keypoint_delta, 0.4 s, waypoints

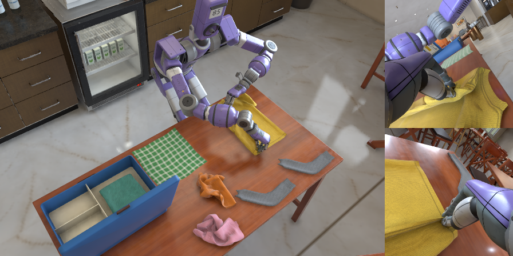R 406 1453 1101, 3 100 -1, 96 -3 -29, 0, tips 15 37 125, 20 49 125, 4 47 126, -13 47 122. L 246 1439 1380, -33 86 -38, 59 50 64, 0, tips 15 -38 126, 22 -53 126, 4 -52 127, -13 -47 122. Base. Camera 1486, 3 77 64, 100 -3 0

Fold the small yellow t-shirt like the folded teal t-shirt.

R499502499t501516494i499491497m500497498r500500500 L489501490500501504499501504t501483494i499509497m501506497r500500500 B500500500
